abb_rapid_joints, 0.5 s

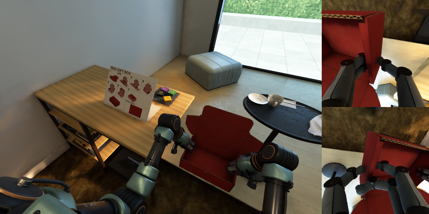R joints 21 -9 92 11 -104 -97, 543 -103 924, 13 34 -93, -24 92 30, 1, tips 0 -30 139, 12 -2 136, -12 -23 97. L joints 20 -9 91 11 -93 -90, 577 107 919, 28 -34 -90, 11 94 -32, 4, tips 0 11 145, 12 -10 146, -12 -11 146. Torso joints 784. Base. Head 26 40. Camera 128 38 1556, 69 33 -64, 43 -90 0
T_ROB_R: MoveAbsJ [20.5,-9.2,92.3,11.3,-103.9,-96.5], vmax, fine, tool0;
T_ROB_R: g_MoveTo 0.6;
T_ROB_R: Set_thumb [0.0,-30.2,138.7];
T_ROB_R: Set_index [11.5,-2.3,136.3];
T_ROB_R: Set_middle [-11.5,-22.7,96.7];
T_ROB_L: MoveAbsJ [19.8,-8.9,91.0,10.7,-93.5,-89.8], vmax, fine, tool0;
T_ROB_L: g_MoveTo 4.3;
T_ROB_L: Set_thumb [0.0,11.1,145.0];
T_ROB_L: Set_index [11.5,-9.6,146.5];
T_ROB_L: Set_middle [-11.5,-11.0,146.1];
Set_torso [784.2];
Set_base [0.0,0.0,0.0];
Set_head [25.7,40.0];

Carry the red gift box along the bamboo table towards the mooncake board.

T_ROB_R: MoveAbsJ [20.7,-9.0,92.0,11.7,-104.0,-96.7], vmax, fine, tool0;
T_ROB_R: g_MoveTo 0.0;
T_ROB_R: Set_thumb [0.0,-24.9,137.9];
T_ROB_R: Set_index [11.5,-16.9,123.9];
T_ROB_R: Set_middle [-11.5,-22.8,96.0];
T_ROB_L: MoveAbsJ [19.9,-8.7,90.9,11.1,-93.3,-89.8], vmax, fine, tool0;
T_ROB_L: g_MoveTo 0.0;
T_ROB_L: Set_thumb [0.0,-8.6,135.3];
T_ROB_L: Set_index [11.5,6.6,138.8];
T_ROB_L: Set_middle [-11.5,8.7,135.8];
Set_base [40.4,-41.3,9.7];
Set_head [25.6,40.0];
